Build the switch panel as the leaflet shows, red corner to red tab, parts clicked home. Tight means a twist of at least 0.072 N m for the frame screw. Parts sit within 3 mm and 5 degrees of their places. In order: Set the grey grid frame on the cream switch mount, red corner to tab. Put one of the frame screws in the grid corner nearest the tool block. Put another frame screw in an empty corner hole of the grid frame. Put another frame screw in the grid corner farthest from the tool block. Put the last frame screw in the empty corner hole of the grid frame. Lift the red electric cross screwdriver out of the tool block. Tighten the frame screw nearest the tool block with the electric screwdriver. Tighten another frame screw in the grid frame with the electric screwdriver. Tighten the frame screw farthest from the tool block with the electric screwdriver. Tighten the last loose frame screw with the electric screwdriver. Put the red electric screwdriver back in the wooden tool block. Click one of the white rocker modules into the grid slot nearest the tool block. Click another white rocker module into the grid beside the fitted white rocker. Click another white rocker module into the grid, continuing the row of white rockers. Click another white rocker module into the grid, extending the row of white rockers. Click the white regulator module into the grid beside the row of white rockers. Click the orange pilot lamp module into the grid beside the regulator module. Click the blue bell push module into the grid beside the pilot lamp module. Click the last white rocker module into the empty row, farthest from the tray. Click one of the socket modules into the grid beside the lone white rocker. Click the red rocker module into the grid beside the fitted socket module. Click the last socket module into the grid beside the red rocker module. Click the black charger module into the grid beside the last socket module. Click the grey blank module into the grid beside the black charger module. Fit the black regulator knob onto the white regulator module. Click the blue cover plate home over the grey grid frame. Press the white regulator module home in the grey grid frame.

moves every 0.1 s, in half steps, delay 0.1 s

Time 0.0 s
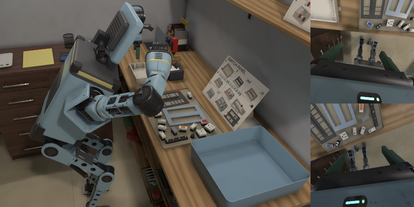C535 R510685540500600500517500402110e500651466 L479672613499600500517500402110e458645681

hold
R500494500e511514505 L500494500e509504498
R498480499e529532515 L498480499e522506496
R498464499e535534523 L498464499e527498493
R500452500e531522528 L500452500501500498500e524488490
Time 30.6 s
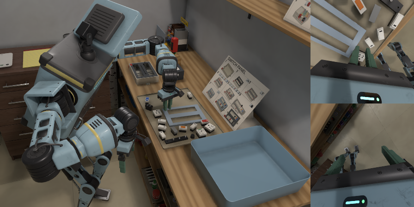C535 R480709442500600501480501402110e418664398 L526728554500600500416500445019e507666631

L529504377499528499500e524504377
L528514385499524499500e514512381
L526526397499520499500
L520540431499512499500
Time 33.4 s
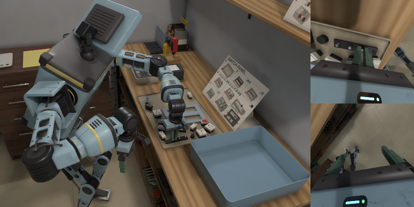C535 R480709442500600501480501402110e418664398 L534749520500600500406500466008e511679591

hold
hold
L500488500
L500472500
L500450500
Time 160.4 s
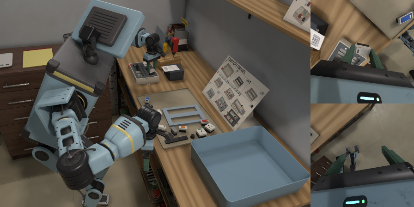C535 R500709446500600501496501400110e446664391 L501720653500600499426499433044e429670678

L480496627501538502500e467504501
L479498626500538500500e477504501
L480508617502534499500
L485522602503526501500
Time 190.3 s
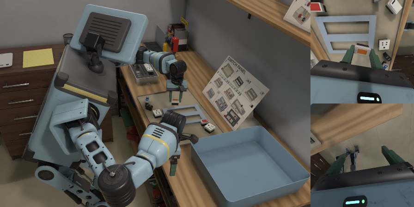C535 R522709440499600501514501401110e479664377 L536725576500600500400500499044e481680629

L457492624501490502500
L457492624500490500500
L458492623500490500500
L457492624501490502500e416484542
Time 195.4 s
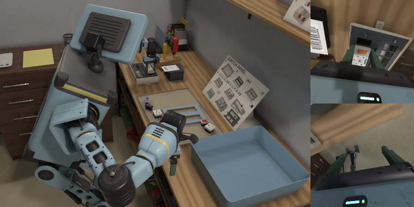C535 R522709440499600501514501401110e480664377 L500740682501600499405500470044e428677656

L501498497501500502507
hold
L499500503
hold
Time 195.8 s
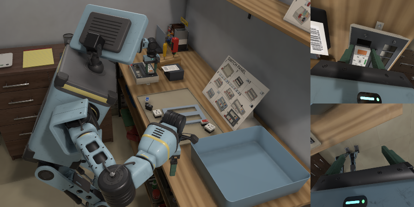C535 R522709440499600501514501401110e479664377 L500740681500600500405500470051e428677656

hold
hold
L500490500
L499476498
L499460494500498500500
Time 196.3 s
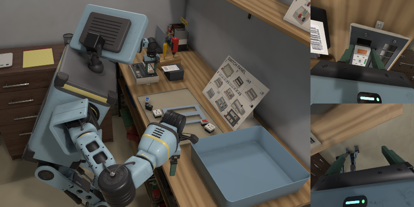C535 R522709440499600501514501401110e480664377 L500740681500600500405500470051e428677656

L499450483500494500503
L499454454500480500500
L497464425499466498500
L496478401499456498500
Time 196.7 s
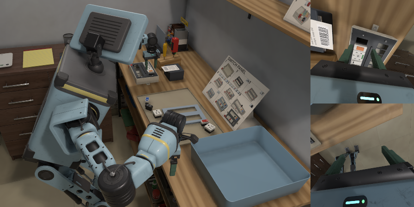C535 R522709440499600501514501401110e480664377 L500730676500600500407500463054e426675657

L496490383500450500500
L496500377500448500500
L496502377497446499500
L495504375497446499500
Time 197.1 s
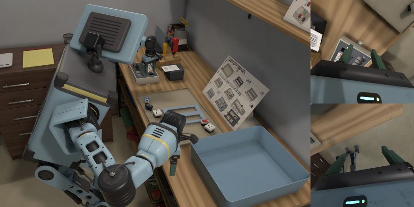C535 R522709440499600501514501401110e480664377 L499727652500600501426501433054e422674657

L495506375498446501500
L497508374498446501500e537508499
L498512376497448499500e547506497
L496520388497452499500
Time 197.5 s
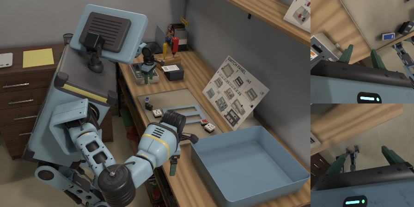C535 R522709440499600501514501401110e480664377 L497728625500600501460501409054e427675656

L495532404496456500500
L498544435496470500500
L500550465498486501500
L498544486
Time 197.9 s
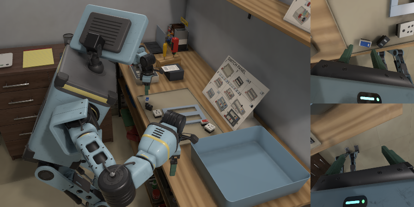C535 R522709440499600501514501401110e480664377 L496735605500600500490500401054e437679655

L500530496
L500514500
hold
hold
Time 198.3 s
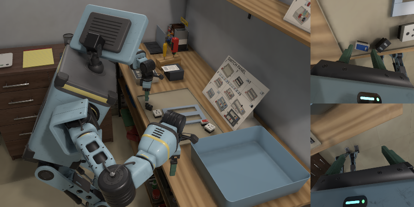C535 R522709440499600501514501401110e480664377 L496741604500600500491500400054e438681654

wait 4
L501504502
L501510502
L500520500
L500526500
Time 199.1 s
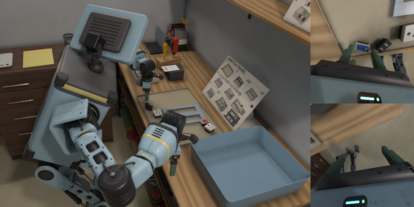C535 R522709440499600501514501401110e480664377 L496742604500600500491500400054e438681654

L500522500
L500512500
L502506499
hold
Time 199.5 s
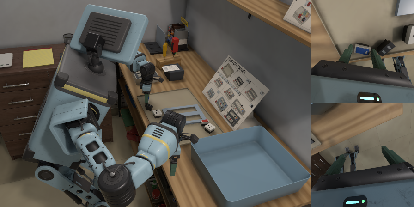C535 R522709440499600501514501401110e480664377 L496747604500600500491500400054e438683654

L500500500
L500498500500500500460
L500498500500500500460
L500500500500500500460
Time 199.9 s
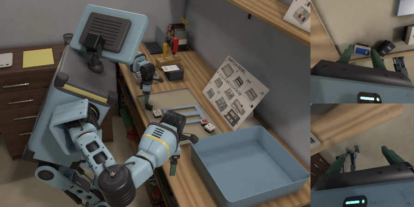C535 R522709440499600501514501401110e480664377 L496747604500600500491500400051e438683654

L500500500500500500490
L500500500500500500490
L500500500500500500490
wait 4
L500490500
L500474500
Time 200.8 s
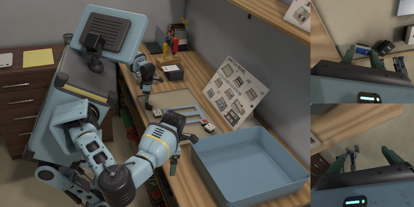C535 R522709440499600501514501401110e480664377 L496747604500600500491500400044e438683654

L500452500
L499438503500498500500
L501436517500486500500
L502442534500472500500
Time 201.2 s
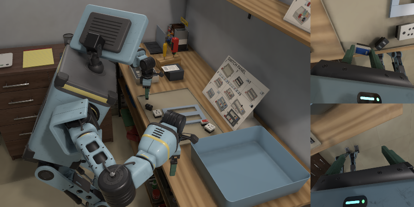C535 R522709440499600501514501401110e480664377 L496736604500600500493500400044e438680654

L503452556500454500500
L505464575501440502500
L507474584500434500500
L506480587500434500500
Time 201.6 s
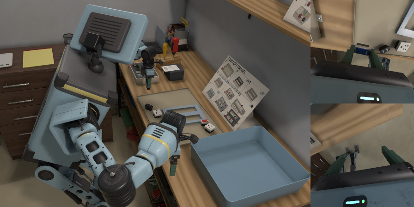C535 R522709440499600501514501401110e480664377 L497726618500600500531500405044e432676656

L505484585500434500500
L505488585500434500500
L506490587500434500500
L506488587502434499500
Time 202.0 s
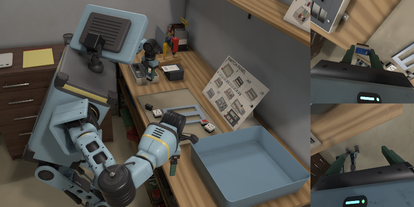C535 R522709440499600501514501401110e480664377 L499723637500600499574500432044e425674657

L506488587502434499500
L504490588502434499500
L504492588500434500500e505492502
L506496587500434500500
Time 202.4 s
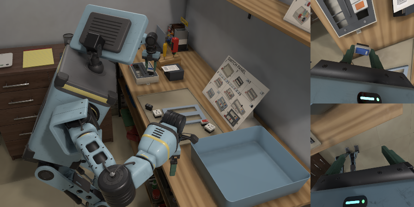C535 R522709440499600501514501401110e480664377 L500720656500600500597500477044e424674657

L507506584502434499500
L505520576502440499500
L505532555502460499500
L501544532502480499500
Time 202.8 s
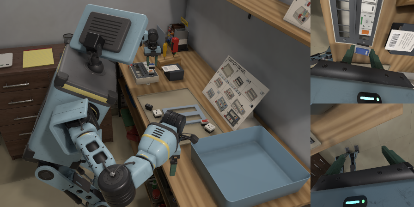C535 R522709440499600501514501401110e479664377 L502722674500600499597500524044e427673657

L501542513502492499500
L501530502
L499516498
hold
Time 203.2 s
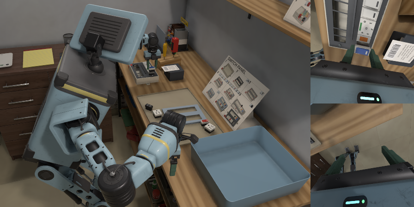C535 R522709440499600501514501401110e479664377 L502730676500600500595500530044e427675656

hold
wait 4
L502506499
L503512501
L501520502499500503500
